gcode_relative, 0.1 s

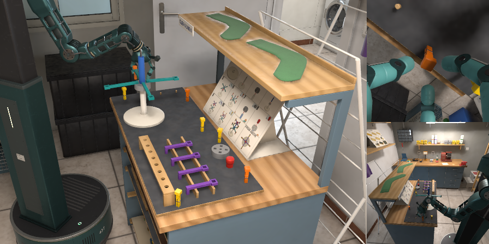R 286 -389 99, 1 0 -100, -83 56 0, 39, tips 0 -28 152, 24 14 153, -24 14 152. Base. Camera -1132 -1275 834, 78 37 -51, 43 -90 1

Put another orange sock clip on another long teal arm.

G91 G1 X-0.6 Y-0.3 Z-3.2 A-0.1 B0.2 C0.5 S38.2
M100 (index) -1.6 -1.0 0.0
